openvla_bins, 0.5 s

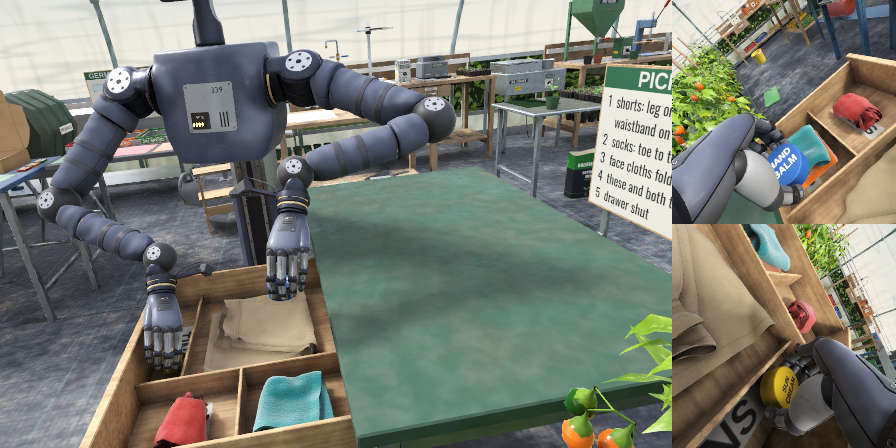R -360 289 960, -11 98 17, 46 20 -87, 50, tips 15 16 124, 21 80 125, 4 80 125, -12 74 122, -27 76 109. L -104 117 839, -1 96 29, 7 -28 96, 50, tips 15 -12 125, 21 -78 126, 4 -77 125, -12 -71 122, -27 -74 109. Base. Camera 1317, -9 -92 -38

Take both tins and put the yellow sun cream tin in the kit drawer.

129 136 131 128 128 128 92 128 128 128 128 128 128 128 128 128 128 128 128 128 128 128 128 128 128 128 128 128 93 128 128 128 128 128 128 128 128 128 128 128 128 128 128 128 128 128 128
